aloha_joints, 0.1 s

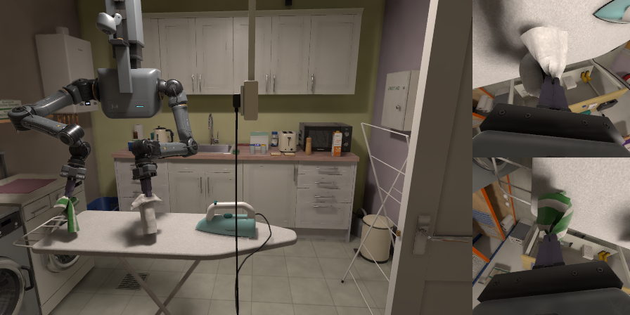R joints 64 35 -92 105 -78 -52 139, 475 -183 1065, 43 -17 -89, -24 93 -29, 2. L joints 13 15 -32 102 11 -89 -7, 527 167 1071, 40 14 -91, 42 85 32, 4. Torso joints 672. Base. Camera 1676 437 1497, -97 10 -23, 10 99 0
[0.221, 0.263, -0.557, 1.773, 0.193, -1.550, -0.130, 0.04, 1.117, 0.615, -1.603, 1.832, -1.358, -0.915, 2.430, 0.02, 0.672, 0.000, 0.000, 0.000]

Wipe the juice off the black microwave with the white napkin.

[0.270, 0.344, -0.625, 1.829, 0.171, -1.558, -0.138, 0.04, 1.248, 0.582, -1.740, 1.874, -1.373, -0.923, 2.425, 0.03, 0.672, 0.000, 0.000, 0.000]
